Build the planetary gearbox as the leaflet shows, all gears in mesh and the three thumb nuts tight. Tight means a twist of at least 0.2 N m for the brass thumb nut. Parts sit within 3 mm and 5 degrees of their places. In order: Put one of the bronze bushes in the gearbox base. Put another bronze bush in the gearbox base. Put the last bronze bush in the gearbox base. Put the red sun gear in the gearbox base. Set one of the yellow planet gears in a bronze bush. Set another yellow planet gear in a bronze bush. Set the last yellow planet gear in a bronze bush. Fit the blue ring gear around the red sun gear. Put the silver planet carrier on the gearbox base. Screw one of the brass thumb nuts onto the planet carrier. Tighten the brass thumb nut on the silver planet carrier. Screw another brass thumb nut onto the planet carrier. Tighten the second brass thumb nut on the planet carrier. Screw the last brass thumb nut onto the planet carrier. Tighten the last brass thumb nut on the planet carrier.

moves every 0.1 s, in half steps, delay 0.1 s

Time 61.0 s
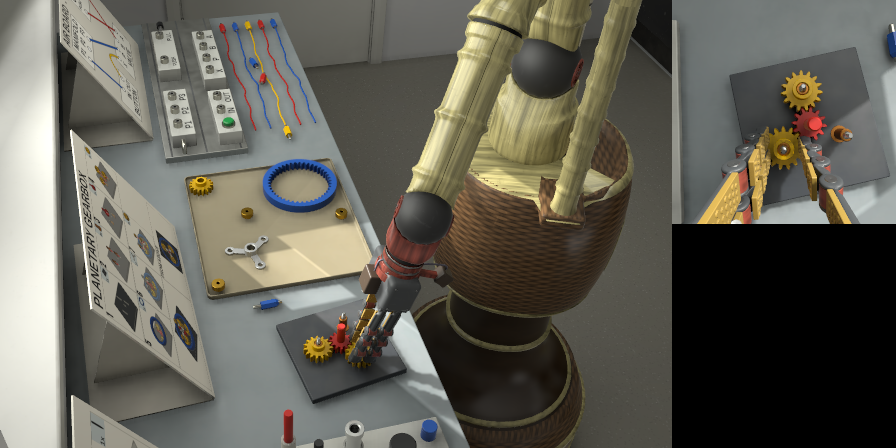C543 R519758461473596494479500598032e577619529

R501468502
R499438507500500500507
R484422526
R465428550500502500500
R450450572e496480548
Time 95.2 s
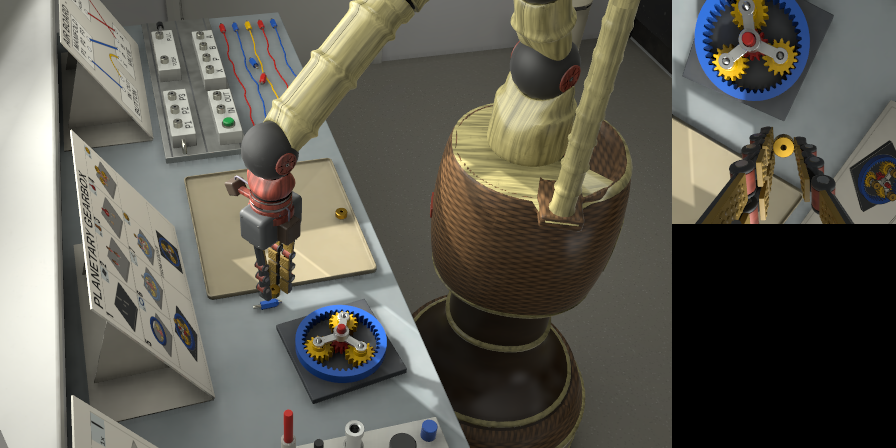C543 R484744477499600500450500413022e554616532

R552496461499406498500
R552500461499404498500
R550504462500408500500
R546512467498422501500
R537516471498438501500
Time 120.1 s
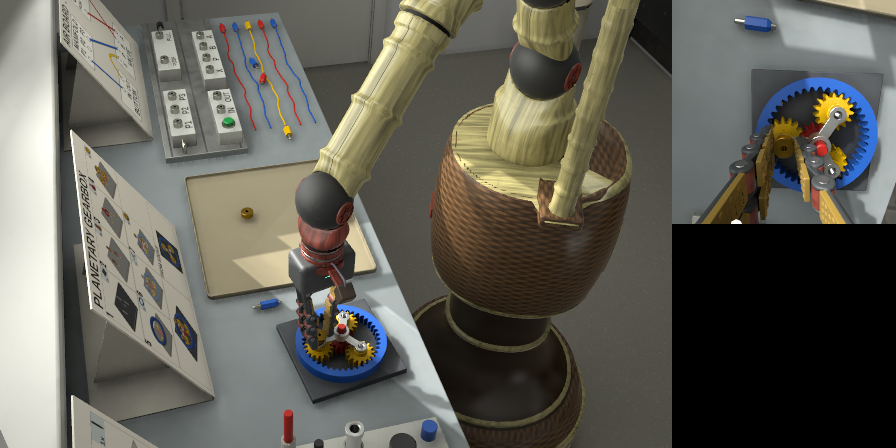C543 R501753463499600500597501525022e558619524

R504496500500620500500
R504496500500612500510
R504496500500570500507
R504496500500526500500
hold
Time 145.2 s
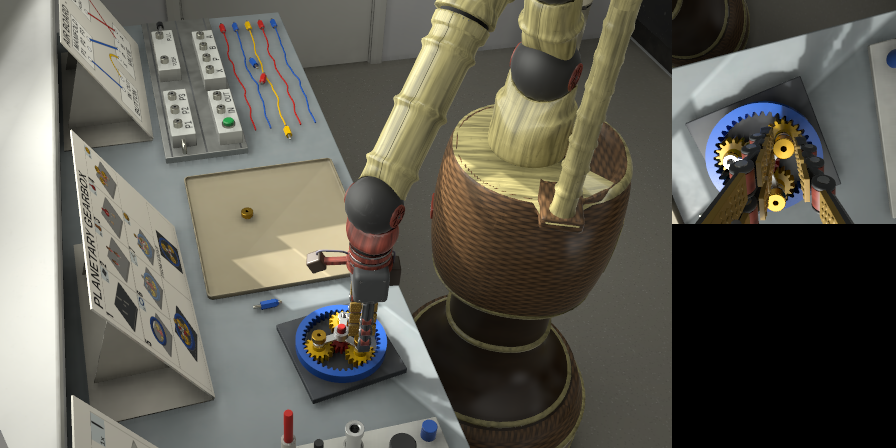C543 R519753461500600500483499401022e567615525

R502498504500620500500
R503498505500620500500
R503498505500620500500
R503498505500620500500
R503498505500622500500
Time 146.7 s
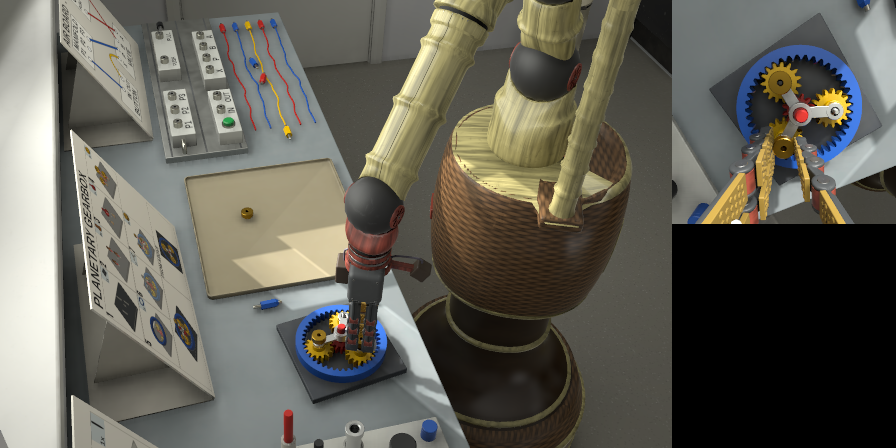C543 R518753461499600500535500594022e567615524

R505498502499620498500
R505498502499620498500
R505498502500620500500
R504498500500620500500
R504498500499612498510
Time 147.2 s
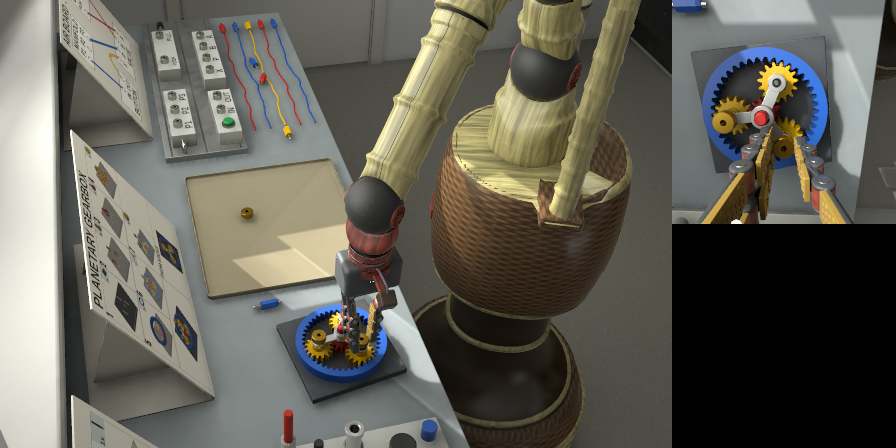C543 R518753461500600500600500500022e567615524

R504498500498572501507
R503498501500528500500
Re500514500
R503496501
hold
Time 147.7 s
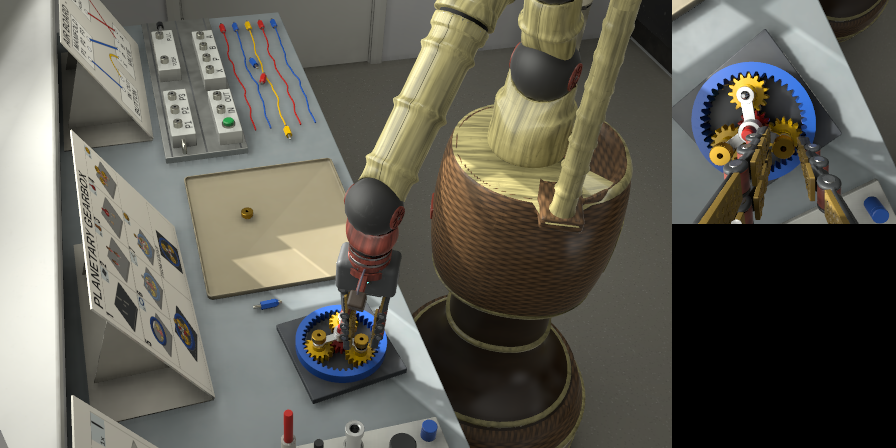C543 R519753461500600500598500479029e567615525

hold
hold
R501486502498494501500
R501474502498480501500
R504476503500442500500
R504490503500404500500
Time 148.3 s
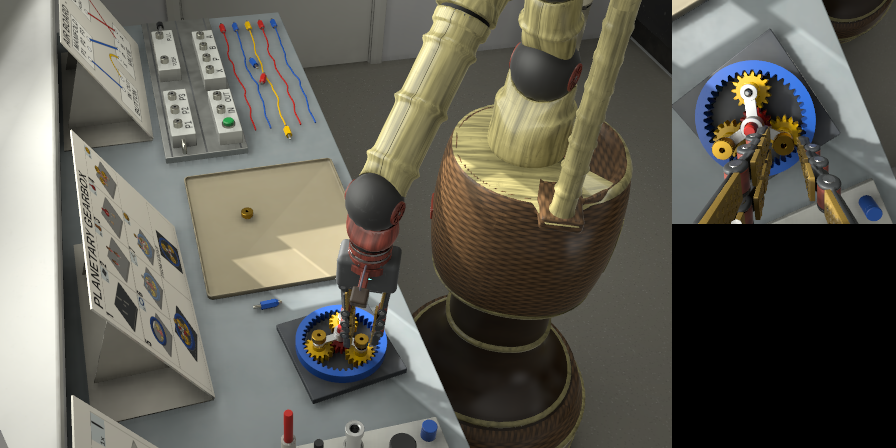C543 R519750461500600499600500490029e568614526

R502498499500386500500
R500498500500382500500
R501496502500382500500
R502494504500382500500
R503494501498382501500
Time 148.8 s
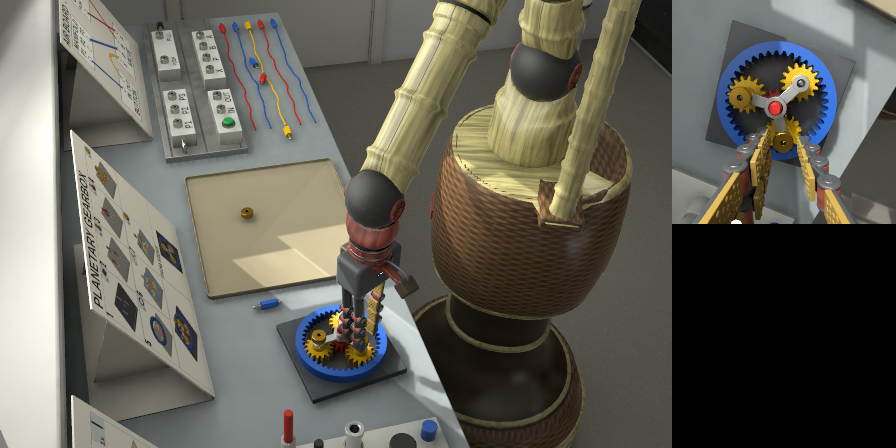C543 R519750461500600500548500588029e568614526

R503496501498382501500
R501498502501382502500
R501496502501382502500
R503496501500382500500
R503496501500382500500
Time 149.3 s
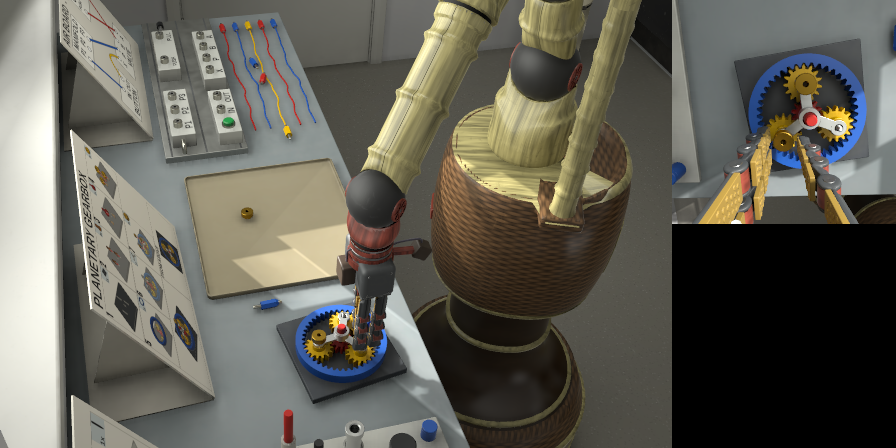C543 R519750461499600500453500588029e568614526

R501496502500384500500
R501496502500384500500
R501496502500382500500
R503498501498382501500
R503498501498382501500
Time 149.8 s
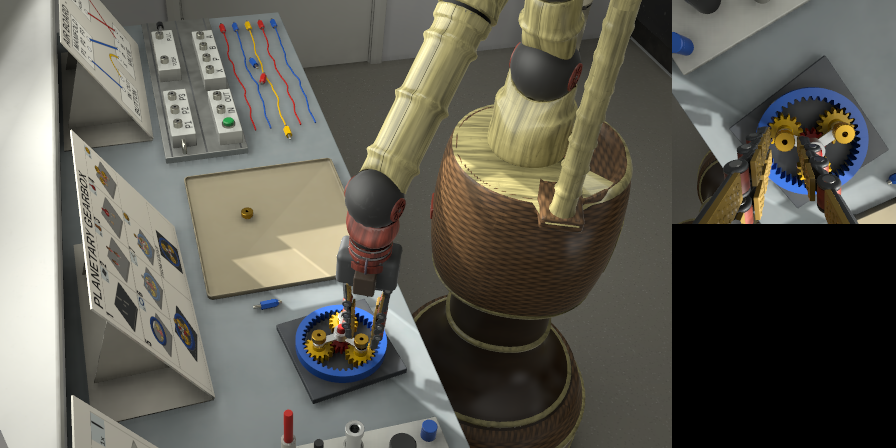C543 R519750461500600500400500499029e568614526

R502496504500382500500
R501494502501382502500
R503496501499382503500
R504498503500382500500
R504496503500382500500
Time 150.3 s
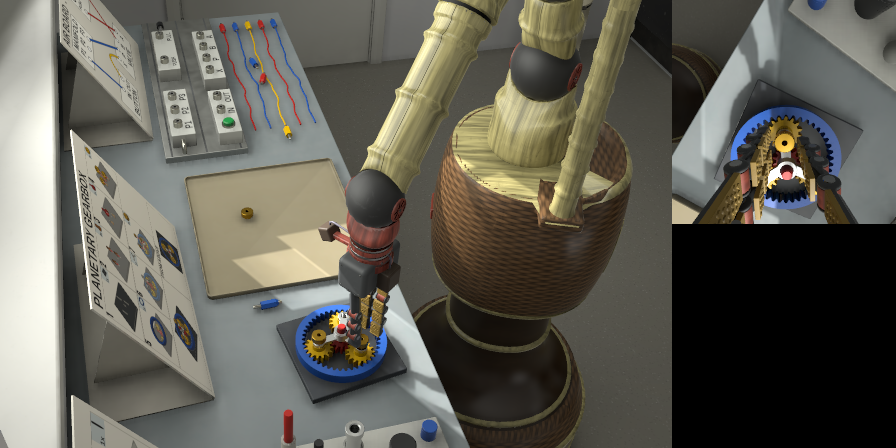C543 R519750461499600500456499410029e568614526

R500496500500382500500
R501500502500390500500
R503508501498432501500
R504514503498476501500
R504510503500496500500
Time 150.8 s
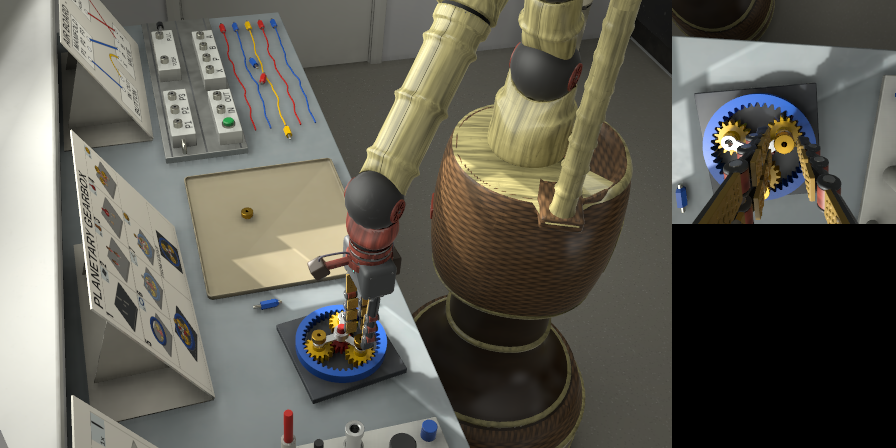C543 R519752461500600499538500408029e568615525

R501504502500500500471
hold
hold
hold
hold
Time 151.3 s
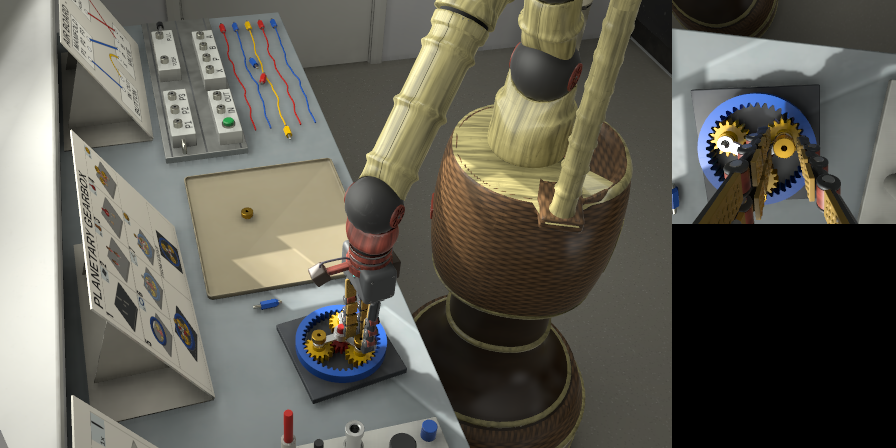C543 R519753461500600499539500408023e567615525

hold
hold
hold
R502496504500508500500
R502496504500548500500
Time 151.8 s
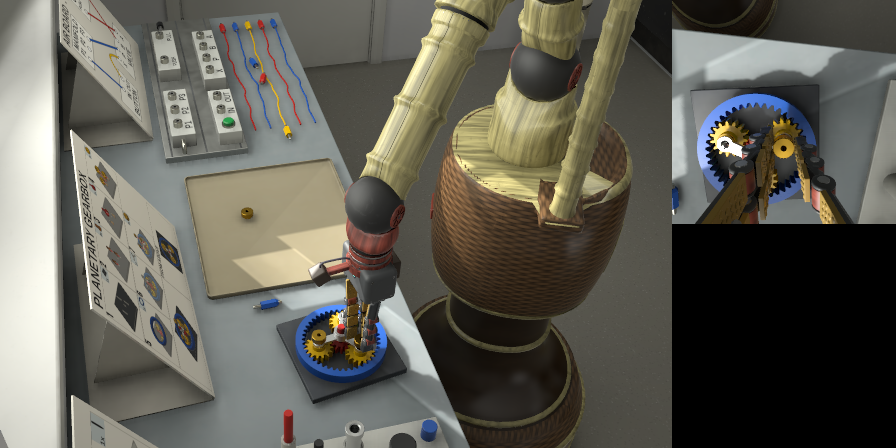C543 R519753461500600499538500408022e567615525

R502496504500592500500
R502496504500616500500
R502496504502620499500
R502498504502620499500
R503498505500620500500
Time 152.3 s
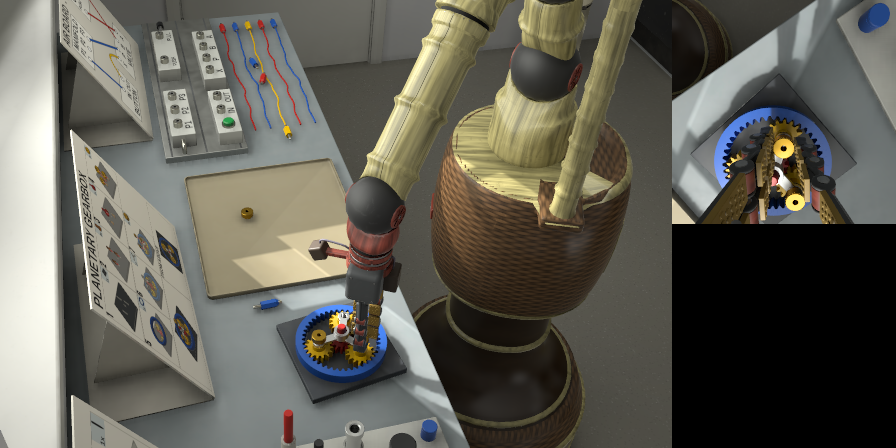C543 R519753461499600499452499412022e567615525

R503498505500622500500
R503496505502622499500
R503496505499620498500
R505496504499620498500
R505498504501620497500
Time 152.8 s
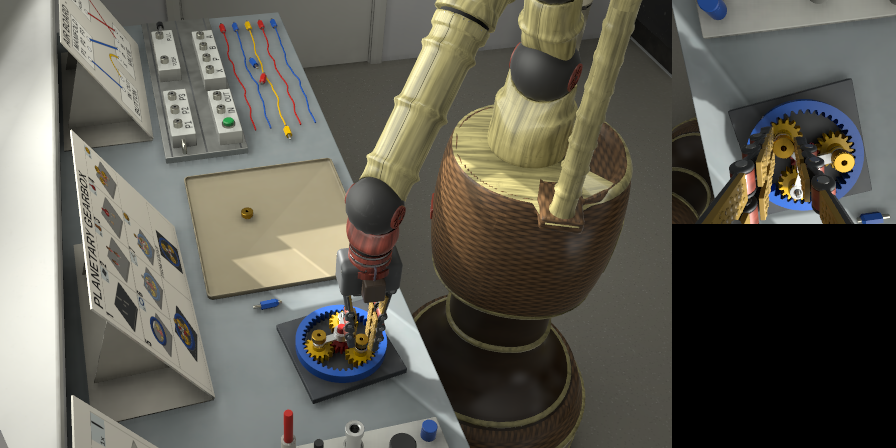C543 R518753461499600499400499504022e567615525

R505498504501620497500
R505498504501622497500
R506498503501622497500
R506498503501620497500
R506498503499620498500
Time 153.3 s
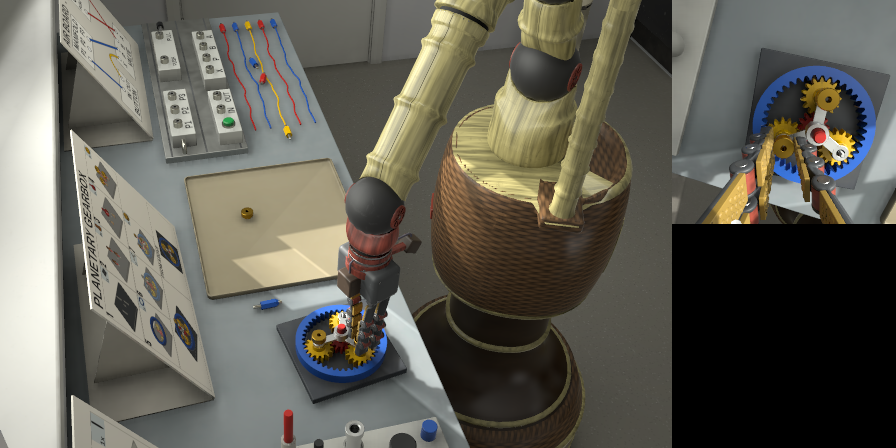C543 R518753461499600500470500595022e567615524

R506498503499620498500
R506498503499620498500
R505498502499620498500
R505498502499620498500
R505498502497622499500
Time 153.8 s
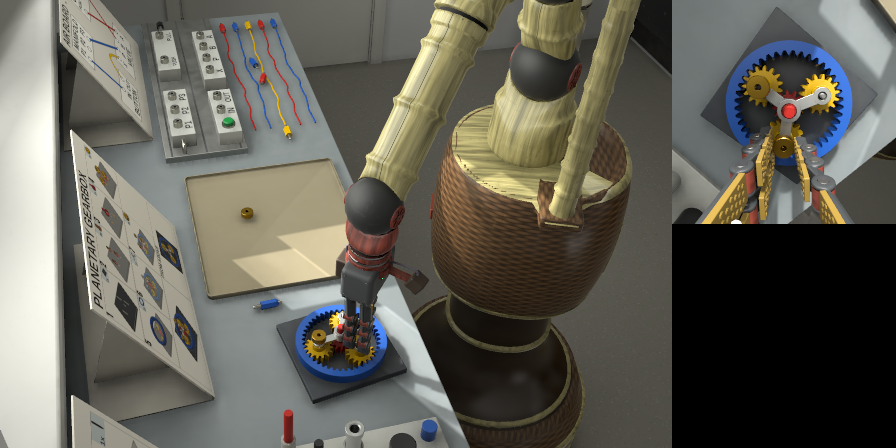C543 R518753461499600500563500577022e567615524

R505496502500622500500
R505496502500620500500
R505498502500612500510
R503498501497572499507
hold
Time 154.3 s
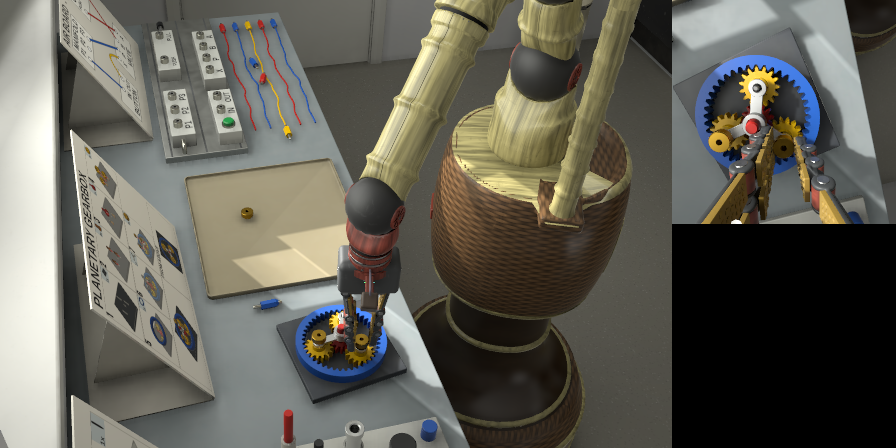C543 R519753461500600500598500481022e567615524

R503498501500504500500
hold
hold
hold
hold
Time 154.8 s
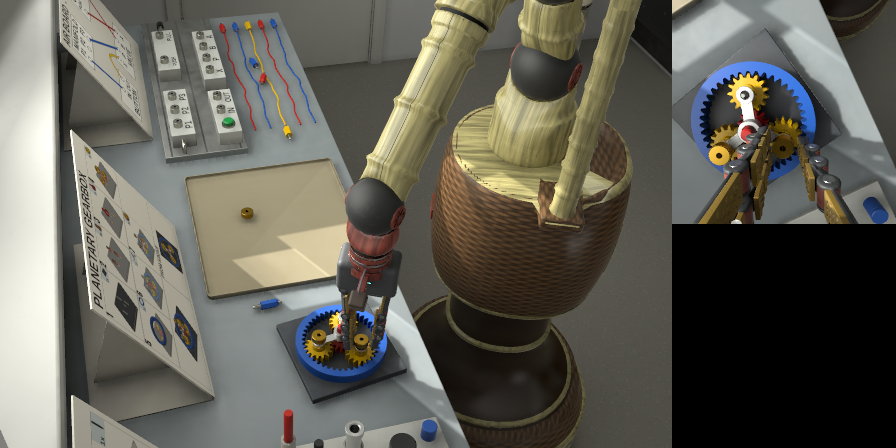C543 R519753461500600500598500479029e567615524

R501482502500494500500
R501472502500480500500
R504476503500442500500
R504490503500404500500
R503498501500386500500
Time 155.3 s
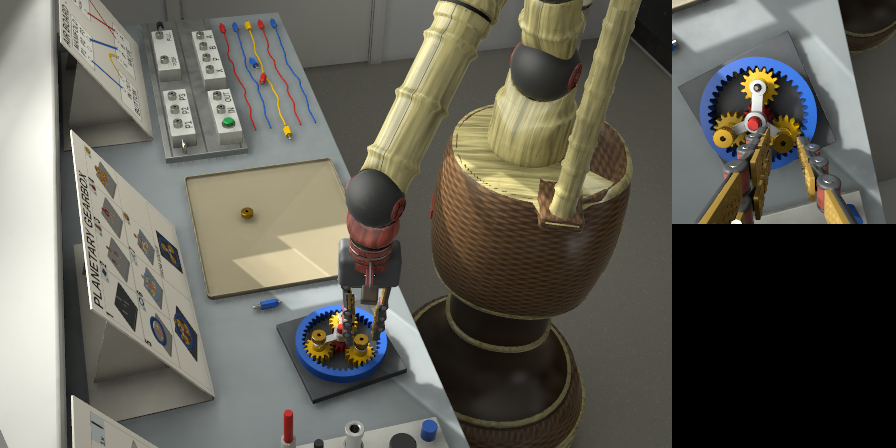C543 R519750461500600500598500520029e568613526

R501498502500382500500
R501496502500382500500
R503496501498382501500
R503496501498382501500
R502496504500382500500
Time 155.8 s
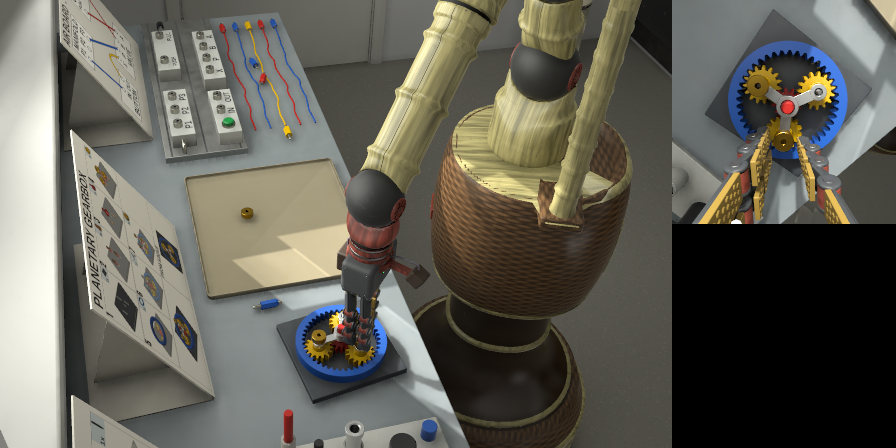C543 R519750461500600499527501596029e568613526

R502496504500384500500
R503498501500384500500
R503498501501382502500
R501496502501382502500
R501496502500382500500
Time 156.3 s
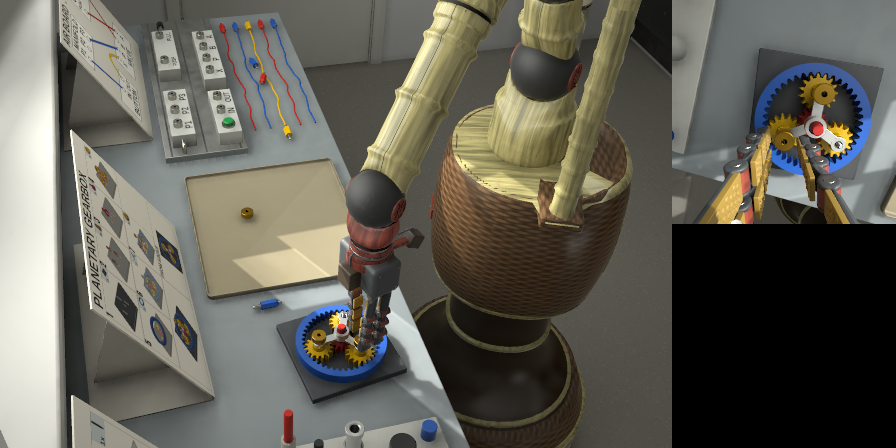C543 R519750461500600500420500560029e568613526

R501496502500382500500
R503496501498382501500
R503496501498382501500
R504496503500382500500
R502498504501382502500
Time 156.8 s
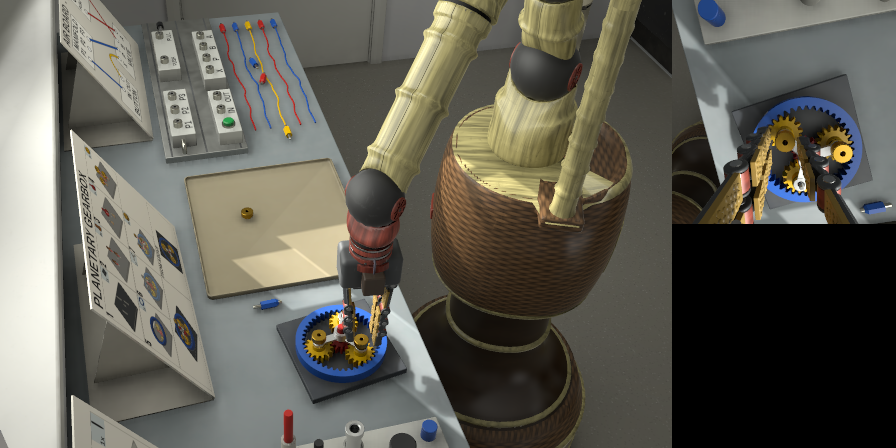C543 R519750461500600500406500466029e568613526

R501496502501382502500
R503496501500382500500
R503496501500384500500
R501498502498384501500
R501498502498382501500
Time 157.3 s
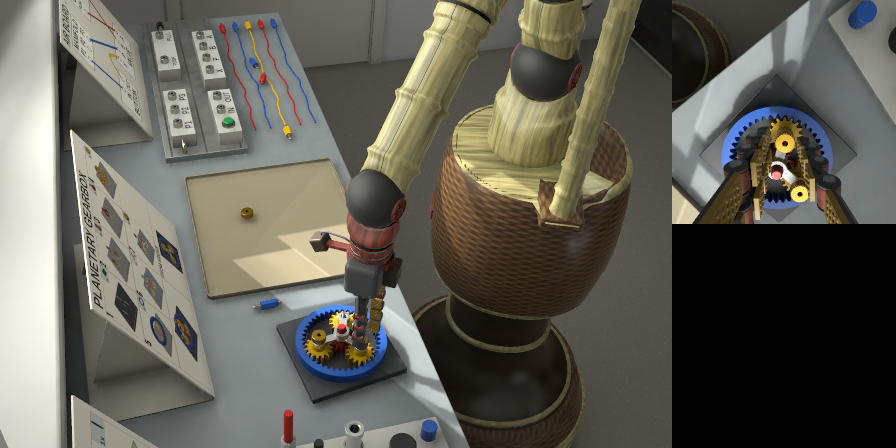C543 R519750461500600499497499400029e568613526

R504498503500390500500
R504506503500430500500
R503512501500474500500
R501512502
R501506502500500500471
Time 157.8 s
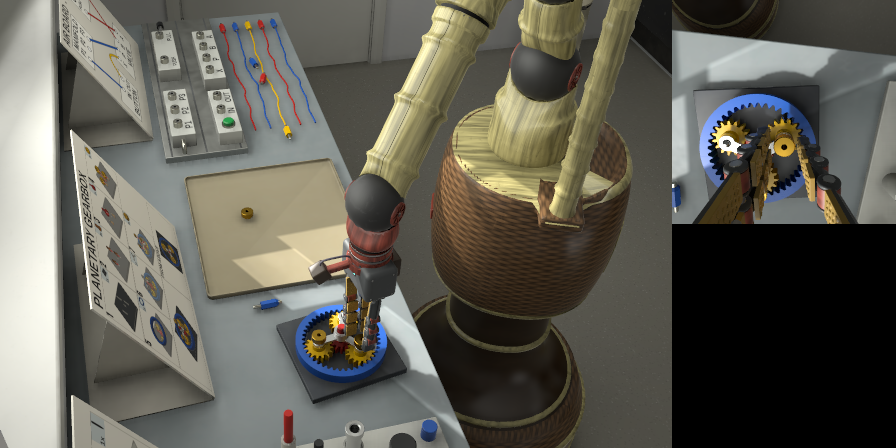C543 R519753461500600500539500408029e567615524

hold
hold
hold
hold
Re503512501
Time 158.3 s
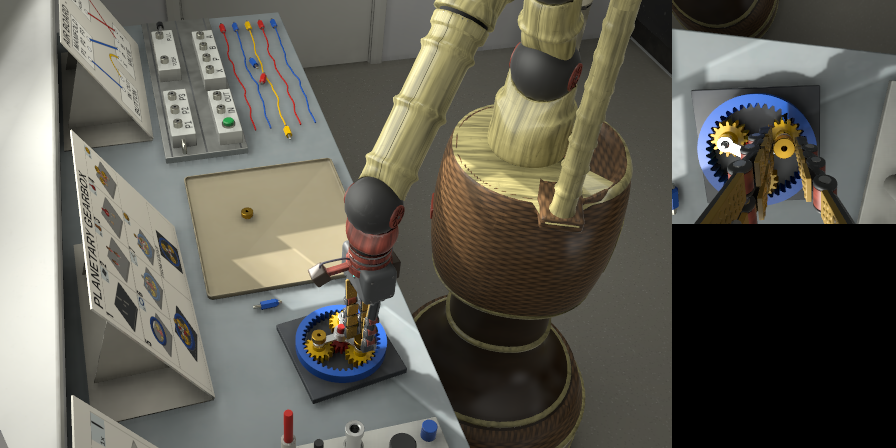C543 R519753461500600500539500408023e567615524

hold
hold
hold
hold
R501496502500508500500
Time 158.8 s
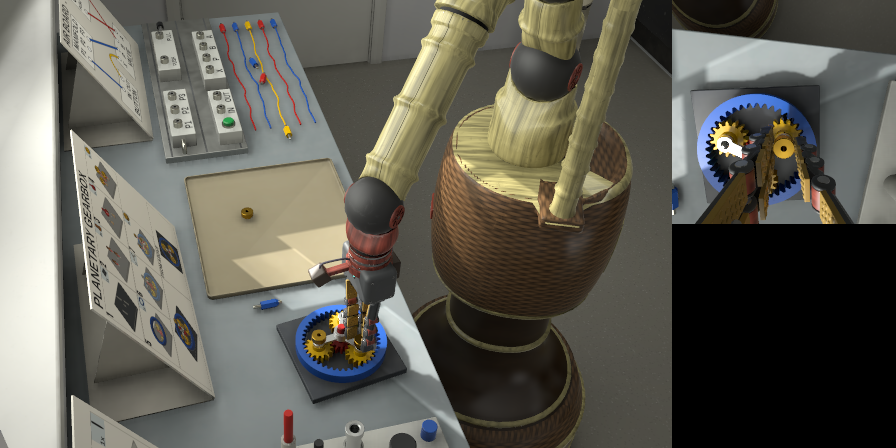C543 R519753461500600500539500408022e567615525

R501496502500550500500
R501496502500594500500
R502496504500616500500
R502496504500620500500
R502496504500620500500
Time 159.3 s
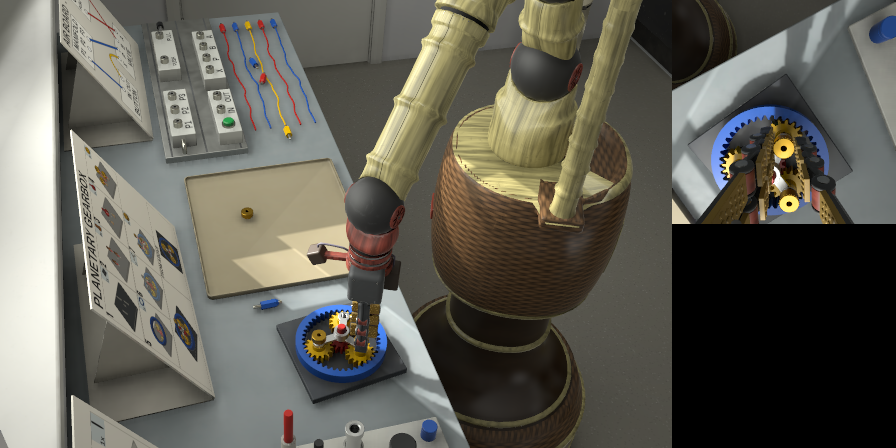C543 R519753461500600499461499408022e567615525

R502496504500620500500
R503496505500620500500
R503496505500620500500
R503496505502620499500
R503496505502620499500
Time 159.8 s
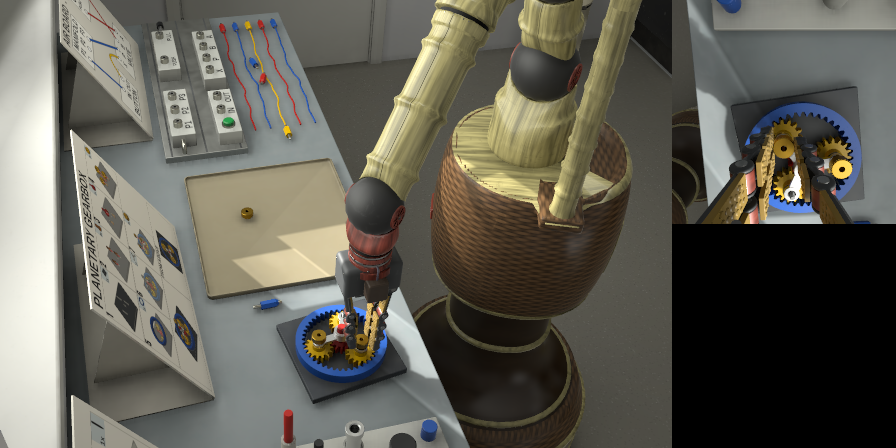C543 R518753461499600499400499493022e567615525

R506496506499620498500
R506496506499620498500
R506496506501620497500
R506496506501620497500
R506496503501620497500
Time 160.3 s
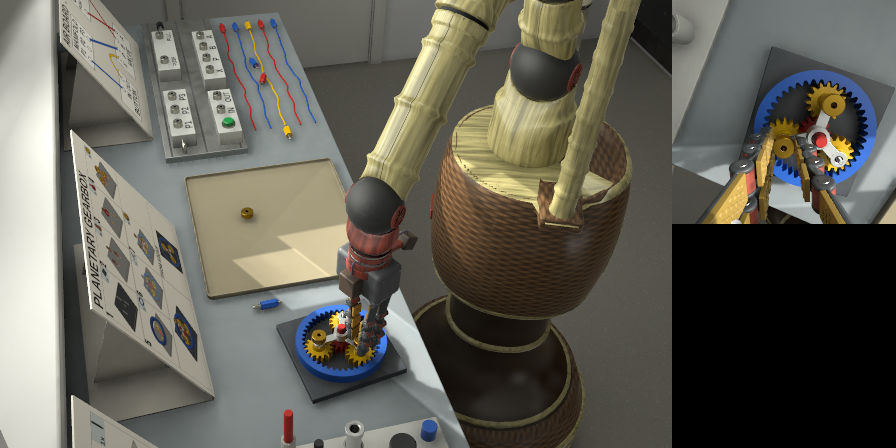C543 R518753461499600499449500586022e567615525

R506496503501620497500
R506496503499620498500
R506496503499620498500
R506496503499620498500
R505496502499620498500
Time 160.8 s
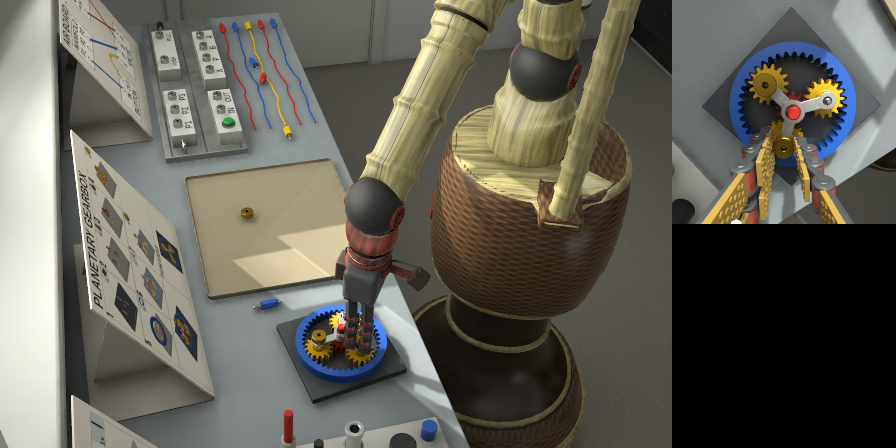C543 R518753461499600500554500584022e567615525

R505496502499620498500
R505496502497620499500
R505496502500622500500
R505498502499614498510
R504498503499572498507
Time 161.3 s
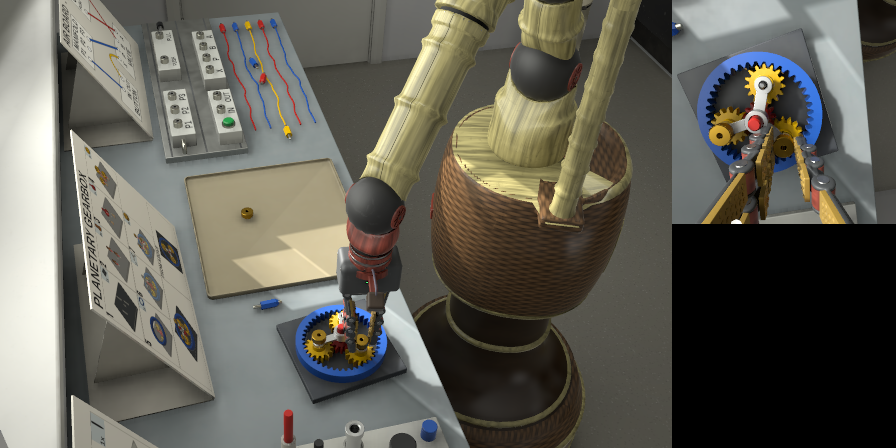C543 R518753461499600500600501490022e567615525

hold
hold
R503496501500500500500
hold
hold
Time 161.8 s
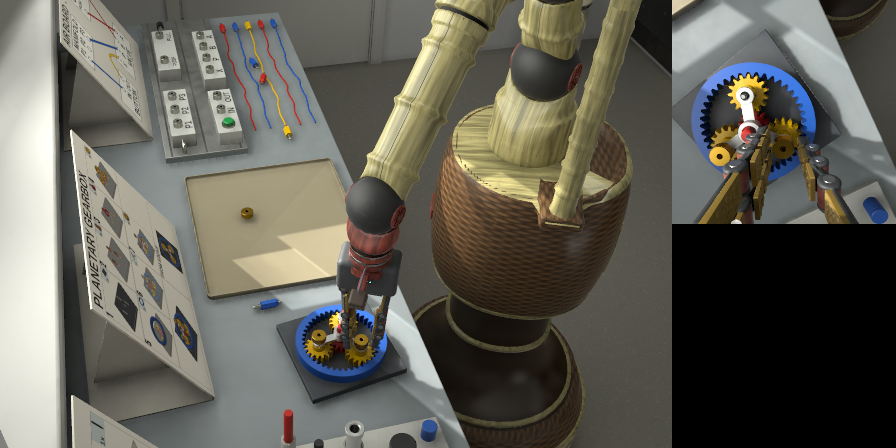C543 R519753461499600500598501479029e567615525

hold
R503484501500494500500
R503472501500480500500
R503476501500442500500
R502490504500404500500
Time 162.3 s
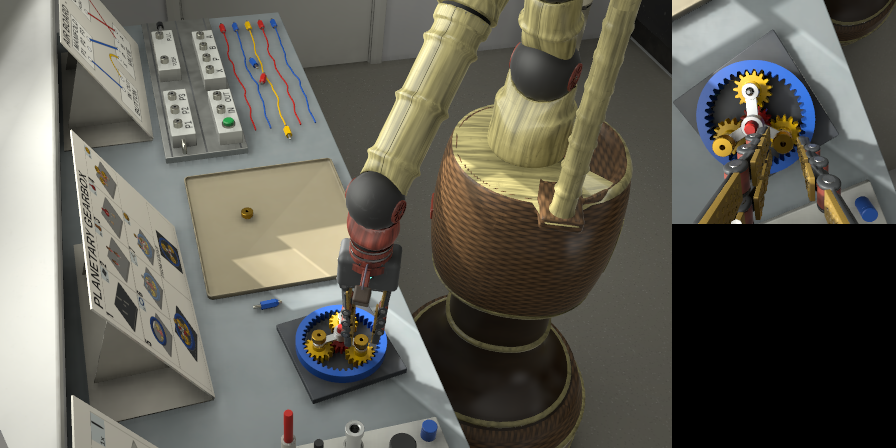C543 R519750461499600500600501499029e568613526

R501498502500386500500
R501498502500382500500
R503496501500382500500
R503496501500382500500
R503496501500382500500
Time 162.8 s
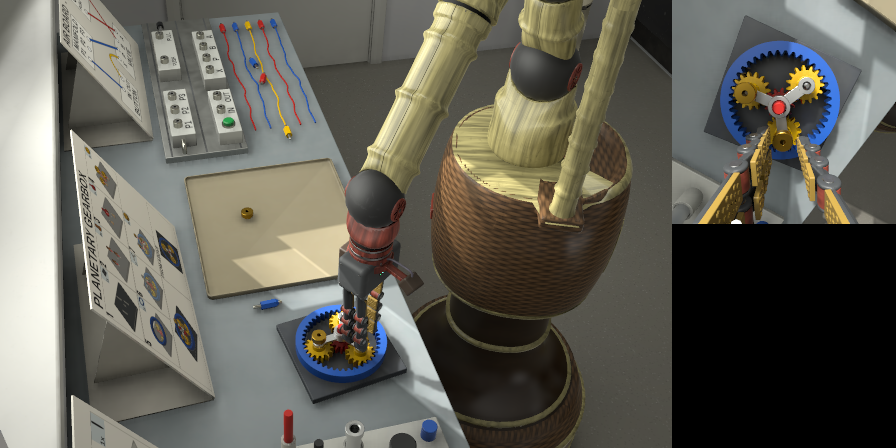C543 R519750461500600500538500593029e568614526

R501496502500382500500
R501496502498382501500
R502496504498384501500
R502496504500384500500
R503496501501382502500
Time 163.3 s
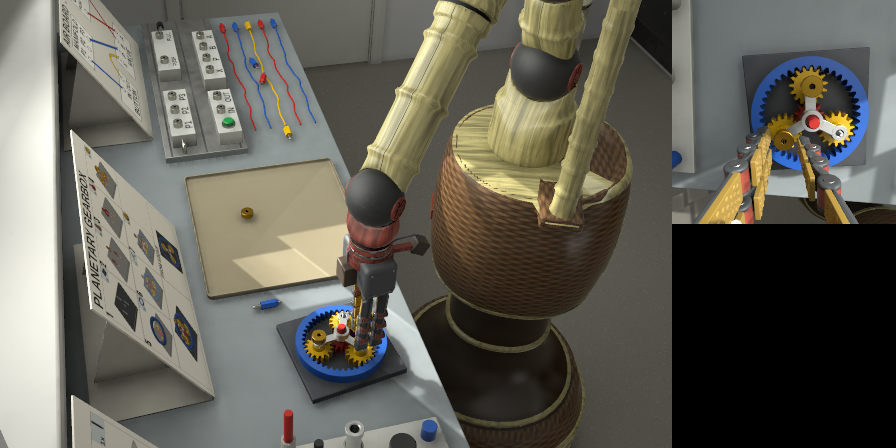C543 R519750461500600500444500583029e568613526

R503498501501382502500
R503498501500382500500
R501496502500382500500
R501496502500382500500
R503496501500382500500
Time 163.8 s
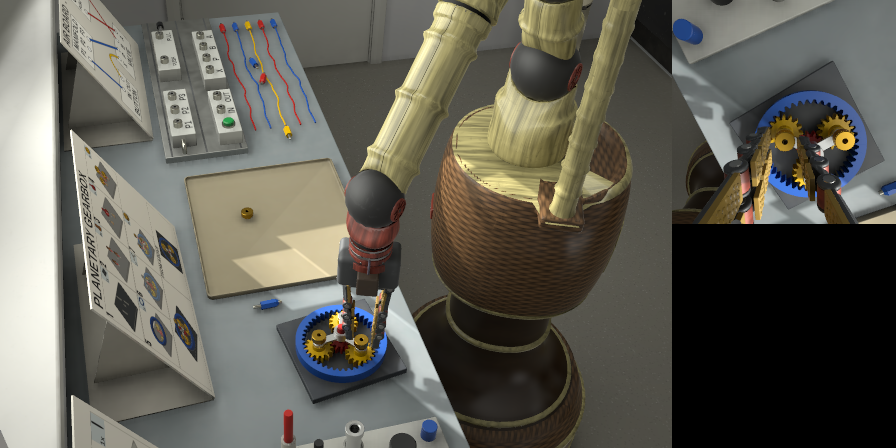C543 R519750461500600500401500488029e568614526

R503496501498382501500
R501496502498382501500
R502496504500382500500
R501496502501382502500
R503498501499382503500
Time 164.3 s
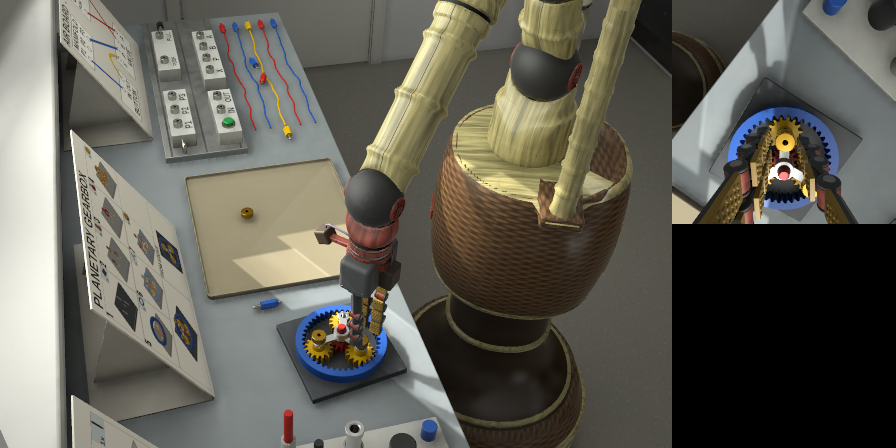C543 R518750461500600500466500406029e568614526

R504498503498384501500
R504500503500392500500
R501506502500430500500
R503512501500474500500
R503512501500496500500
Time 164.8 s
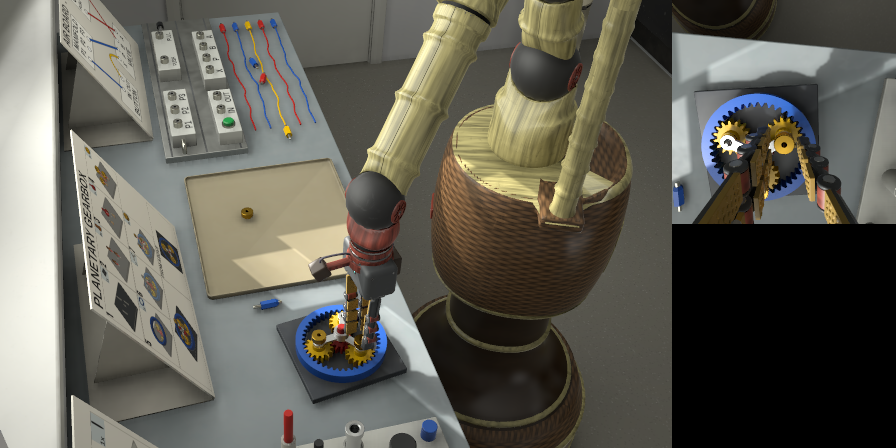C543 R519752461500600500539500408029e567614525

R503506501500500500471
hold
hold
hold
R501496502
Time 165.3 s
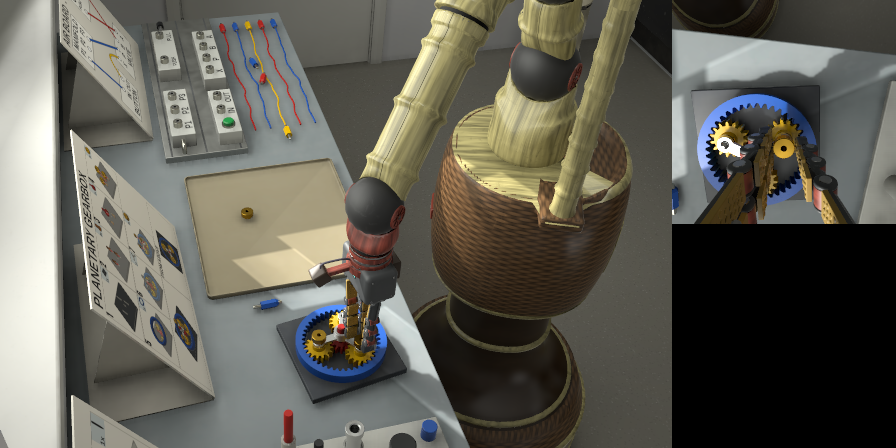C543 R519753461500600500539500408023e567615524

hold
hold
hold
R501496502500508500500
R501496502500548500500
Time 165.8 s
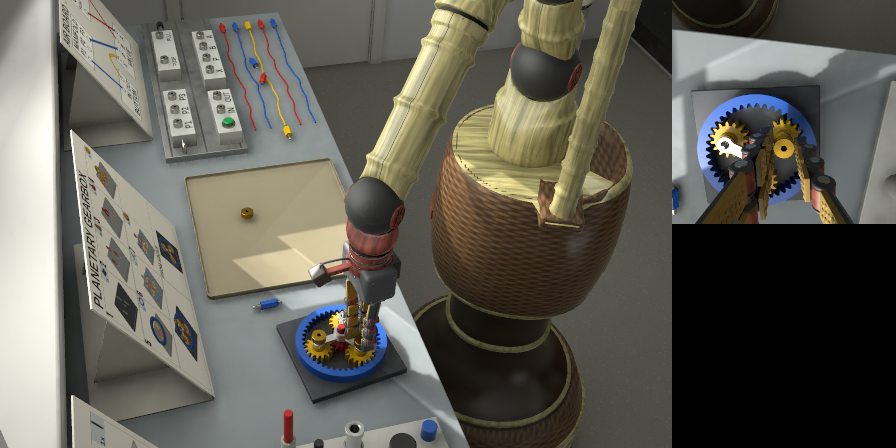C543 R519753461500600500537500407022e567615524

R501496502500590500500
R501496502500612500500
R502496504500618500500
R502496504500618500500
R502496504500616500500
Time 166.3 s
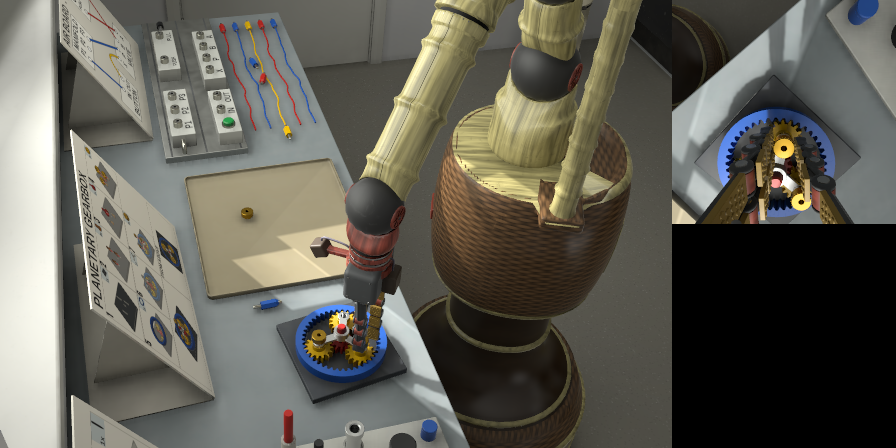C543 R519753461500600500444500417022e567615524

R503496505500616500500
R503496505500616500500
R503496505500616500500
R504496507500616500500
R504496507500616500500
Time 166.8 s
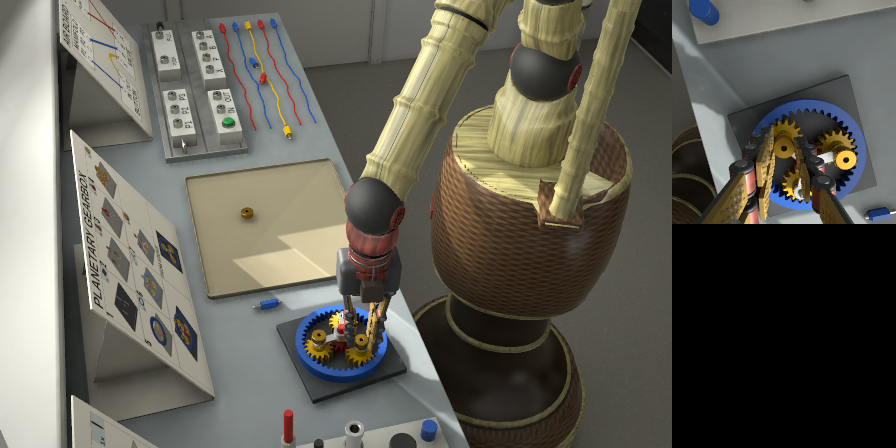C543 R518753461499600499402499521022e567615525

R506496506502618499500
R506496506501618497500
R506496506501616497500
R506496506501616497500
R507496505499616498500
